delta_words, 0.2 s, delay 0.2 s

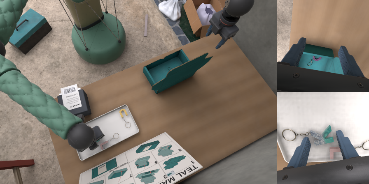R -179 829 58, 0 100 0, 81 0 59, 52. L 360 673 492, 0 100 0, 47 0 -88, 66. Base. Camera 849, 2 94 33, 100 -2 0

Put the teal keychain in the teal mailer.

R down 3 away 1 tipaway 0 L up 1 away 1 B500500500
